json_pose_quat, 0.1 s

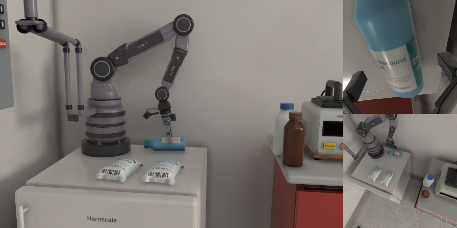R 265 41 45, 17 2 -99, -15 99 0, 92. Camera 484 -1396 406, -15 97 -17, 99 15 0
{"arm": {"position": [0.265, 0.041, 0.045], "rotation": [0.084, -0.073, 0.994, 0.006], "gripper": 0.092}}

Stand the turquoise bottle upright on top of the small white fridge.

{"arm": {"position": [0.259, 0.039, 0.027], "rotation": [0.085, -0.075, 0.994, 0.006]}}
